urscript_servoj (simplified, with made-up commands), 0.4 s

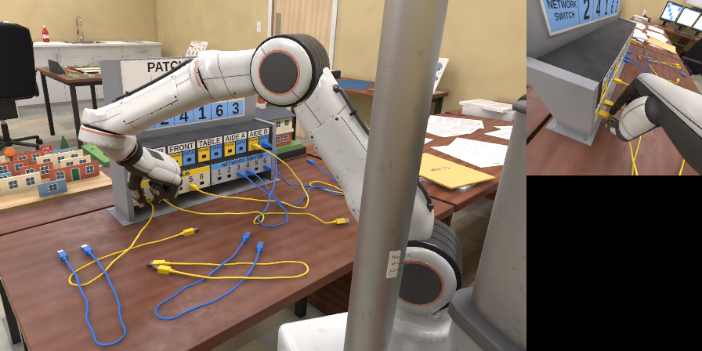R joints -50 33 82 -69 85 116, 609 397 68, 33 15 -93, 40 -91 0, 4, tips 21 47 176, 23 84 178, 9 61 98, -14 58 89, -31 56 80. Torso joints 330. Base. Camera -389 388 508, 90 -26 -36, -27 -96 2
servoj([-0.8766, 0.5748, 1.4366, -1.2039, 1.4873, 2.0258])
rq_move(248)
set_thumb([0.021, 0.047, 0.176])
set_index([0.023, 0.084, 0.178])
set_middle([0.009, 0.061, 0.098])
set_ring([-0.014, 0.058, 0.089])
set_little([-0.031, 0.056, 0.080])
set_torso([0.330])
set_base([0.000, 0.000, 0.0000])

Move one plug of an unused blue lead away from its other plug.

servoj([-0.9004, 0.5014, 1.4508, -1.2180, 1.6202, 1.9886])
rq_move(209)
set_thumb([0.021, 0.036, 0.176])
set_index([0.021, 0.101, 0.177])
set_middle([0.009, 0.062, 0.102])
set_ring([-0.014, 0.058, 0.093])
set_little([-0.030, 0.055, 0.084])
set_base([0.000, 0.000, 0.0001])
